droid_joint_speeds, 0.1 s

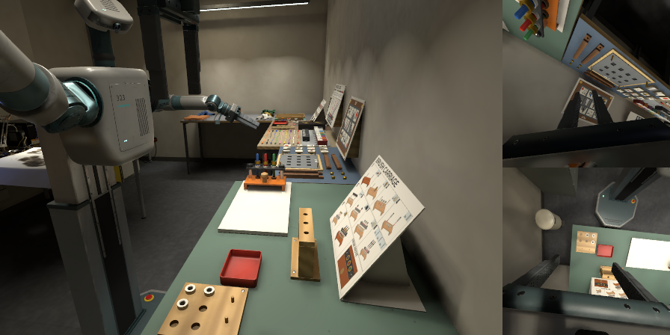R joints 135 58 -101 109 -58 108 -126, 464 -345 512, 0 0 -100, 0 100 0, 128. L joints 102 126 -107 129 48 -35 70, 405 673 282, 84 24 -49, -49 73 -48, 28. Torso joints 761. Base. Camera 698 -831 528, -20 93 -30, 98 20 -3

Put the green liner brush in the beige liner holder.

[0.01, 0.00, 0.00, 0.00, 0.01, 0.01, 0.00, 0.00, -0.10, -0.64, 0.14, 0.00, 0.46, -0.76, 0.22, 0.78, -0.005, 0.000, 0.000, 0.00]
